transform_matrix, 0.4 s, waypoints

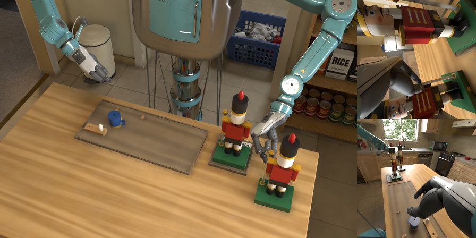R 409 -125 1116, -41 40 -82, 70 72 0, 17, tips 15 24 125, 15 70 126, 6 43 74. L 485 461 1043, 56 43 -71, -62 78 -2, 0, tips 15 -34 125, 16 -54 126, 7 -43 71. Base. Camera 1231 488 1972, -62 -27 -73, -39 92 -1
right matrix: -0.589 0.696 -0.411 0.409 0.570 0.718 0.400 -0.125 0.573 0.001 -0.819 1.116; gripper: 0.017; thumb: 0.015 0.024 0.125; index: 0.015 0.070 0.126; middle: 0.006 0.043 0.074
left matrix: -0.544 -0.623 0.562 0.485 -0.450 0.782 0.431 0.461 -0.708 -0.018 -0.706 1.043; gripper: 0.000; thumb: 0.015 -0.034 0.125; index: 0.016 -0.054 0.126; middle: 0.007 -0.043 0.071
base: 0.000 0.000 0.000

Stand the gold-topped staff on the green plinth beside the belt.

right thumb: 0.015 0.025 0.125
left matrix: -0.545 -0.623 0.561 0.485 -0.450 0.782 0.431 0.461 -0.708 -0.018 -0.706 1.043; gripper: 0.002; thumb: 0.015 -0.031 0.125; index: 0.015 -0.059 0.126; middle: 0.007 -0.043 0.072
